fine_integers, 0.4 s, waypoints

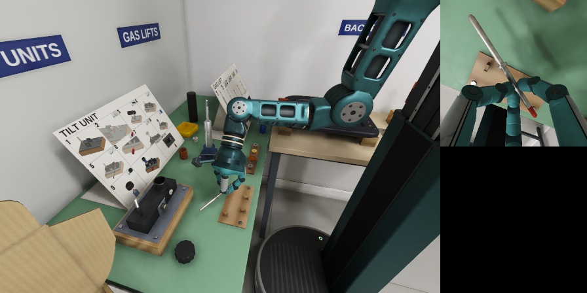R 408 83 66, 4 1 -100, -16 -99 -1, 2, tips 0 -7 149, 13 7 153, -5 3 151. Base. Camera 355 516 529, 14 -81 -57, -99 -16 -1
40784,8268,6649,-31207,2448,-613,173,0,-665,14941,1257,726,15284,-548,316,15096,0,0,0

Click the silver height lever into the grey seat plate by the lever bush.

43107,11752,7825,-28131,10165,-205,3568,0,1739,13233,-2641,-1473,11784,2749,-1582,11797,17,0,-4
